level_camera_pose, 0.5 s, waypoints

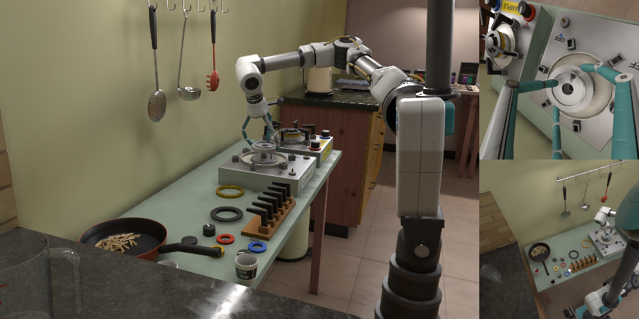R 110 434 1534, 26 87 43, -45 50 -74, 69, tips 0 -9 195, 53 22 199, -53 22 200. Camera 1357, 0 31 95, 100 -1 0
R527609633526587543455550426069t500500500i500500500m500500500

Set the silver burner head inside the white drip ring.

R527613633525588541454548425054t500499500i476494498m522495498
